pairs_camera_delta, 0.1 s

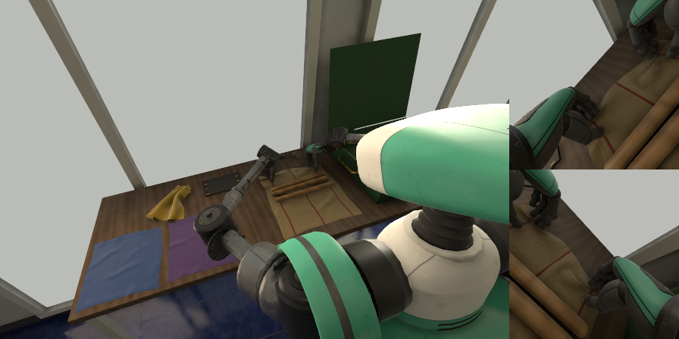R 255 -15 1064, 8 77 64, -53 -51 68, 18, tips 14 27 125, 21 60 126, 4 61 126, -13 63 122, -28 68 110. L 75 31 1031, 8 76 64, 3 64 -77, 23, tips 15 -26 125, 21 -65 125, 4 -62 125, -12 -62 122, -28 -65 109. Base. Camera 700, -8 -77 -63

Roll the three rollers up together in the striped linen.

R: position x=+0 y=+3 z=+4 rotation rx=+0.1 ry=+0.0 rz=+0.0 grip=-14 thumb thumb_x=+1 thumb_y=+9 thumb_z=-1 index index_x=+0 index_y=-7 index_z=+0 middle middle_x=+0 middle_y=-6 middle_z=+0 ring ring_x=+0 ring_y=-6 ring_z=+0 little little_x=+0 little_y=-6 little_z=-1 | L: position x=+0 y=+3 z=+4 rotation rx=+0.1 ry=+0.0 rz=+0.0 grip=-11 thumb thumb_x=+0 thumb_y=-7 thumb_z=-1 index index_x=+0 index_y=+4 index_z=+0 middle middle_x=+0 middle_y=+5 middle_z=+0 ring ring_x=+0 ring_y=+5 ring_z=+0 little little_x=+0 little_y=+5 little_z=+0 | base forward=+0 left=+0 turn_left=+0.0
